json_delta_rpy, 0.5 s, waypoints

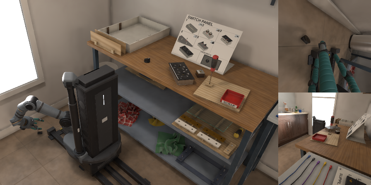R 538 185 148, 25 -64 -73, 76 -34 56, 66. Base. Camera -1155 783 1745, 53 -60 -60, -72 -69 5

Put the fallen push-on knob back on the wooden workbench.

{"arm": {"position": {"x": 9.7, "y": 17.7, "z": -62.2}, "rotation": {"roll": -26.3, "pitch": 11.4, "yaw": 33.6}}, "base": {"forward": -0.4, "left": 0.0, "turn_left": 0.0}}
